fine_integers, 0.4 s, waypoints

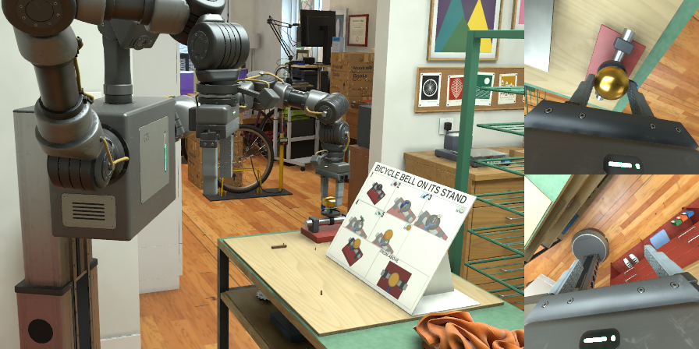R 367 -407 1253, 0 0 -100, 0 -100 0, 110. L 528 515 988, 0 0 -100, -65 76 0, 58. Base. Camera 570 -1373 1477, -13 97 -22, 99 14 2
36731,-40690,125276,-31415,15,-2,11000,52840,51508,98821,10890,-29460,8,5833,0,0,0

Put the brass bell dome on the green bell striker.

36710,-40713,125274,-31416,15,-4,11000,52837,51477,98258,10786,-29525,70,4964,6,-1,-3
